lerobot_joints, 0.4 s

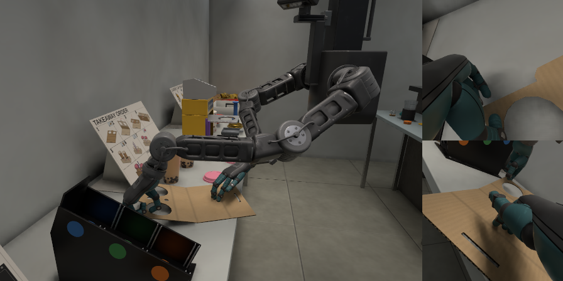R joints 69 -9 -108 79 -166 52 -89, 447 284 757, 19 24 -95, 79 53 30, 0, tips 55 102 78, 20 102 125, 2 105 122, -12 103 122. L joints 55 30 -26 44 32 -70 15, 704 464 794, -20 -8 -98, -92 -34 21, 16, tips 17 -25 106, 17 -69 107, 6 -43 74, -10 -40 66. Torso joints 271. Camera 515 1173 1246, 0 -96 -30, -100 0 0
{"right_j1.pos": 69.3, "right_j2.pos": -9.3, "right_j3.pos": -108.3, "right_j4.pos": 79.4, "right_j5.pos": -166.5, "right_j6.pos": 52.3, "right_j7.pos": -88.5, "right_grip.pos": 0, "right_thumb_x.pos": 54.6, "right_thumb_y.pos": 101.8, "right_thumb_z.pos": 78.4, "right_index_x.pos": 20.4, "right_index_y.pos": 102.1, "right_index_z.pos": 125.0, "right_middle_x.pos": 1.9, "right_middle_y.pos": 105.5, "right_middle_z.pos": 122.3, "right_ring_x.pos": -11.5, "right_ring_y.pos": 103.3, "right_ring_z.pos": 122.0, "left_j1.pos": 55.2, "left_j2.pos": 30.5, "left_j3.pos": -25.9, "left_j4.pos": 44.2, "left_j5.pos": 32.4, "left_j6.pos": -70.3, "left_j7.pos": 15.5, "left_grip.pos": 17, "left_thumb_x.pos": 17.1, "left_thumb_y.pos": -24.6, "left_thumb_z.pos": 106.3, "left_index_x.pos": 17.1, "left_index_y.pos": -68.6, "left_index_z.pos": 107.2, "left_middle_x.pos": 6.0, "left_middle_y.pos": -43.4, "left_middle_z.pos": 74.2, "left_ring_x.pos": -10.1, "left_ring_y.pos": -40.2, "left_ring_z.pos": 65.8, "t1.pos": 271.0}

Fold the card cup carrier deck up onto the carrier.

{"right_j1.pos": 68.9, "right_j2.pos": -9.2, "right_j3.pos": -108.6, "right_j4.pos": 78.6, "right_j5.pos": -163.9, "right_j6.pos": 51.9, "right_j7.pos": -89.8, "right_grip.pos": 0, "right_thumb_x.pos": 54.7, "right_thumb_y.pos": 101.9, "right_thumb_z.pos": 78.4, "right_index_x.pos": 21.3, "right_index_y.pos": 96.1, "right_index_z.pos": 127.4, "right_middle_x.pos": 0.6, "right_middle_y.pos": 89.2, "right_middle_z.pos": 124.4, "right_ring_x.pos": -15.5, "right_ring_y.pos": 103.3, "right_ring_z.pos": 120.9, "left_j1.pos": 50.0, "left_j2.pos": 32.6, "left_j3.pos": -25.0, "left_j4.pos": 51.2, "left_j5.pos": 33.1, "left_j6.pos": -71.4, "left_j7.pos": 17.3, "left_grip.pos": 17, "left_thumb_x.pos": 17.4, "left_thumb_y.pos": -24.0, "left_thumb_z.pos": 106.7, "left_index_x.pos": 17.0, "left_index_y.pos": -68.6, "left_index_z.pos": 107.2, "left_middle_x.pos": 6.5, "left_middle_y.pos": -43.4, "left_middle_z.pos": 74.5, "left_ring_x.pos": -10.1, "left_ring_y.pos": -40.0, "left_ring_z.pos": 65.1, "t1.pos": 270.3}
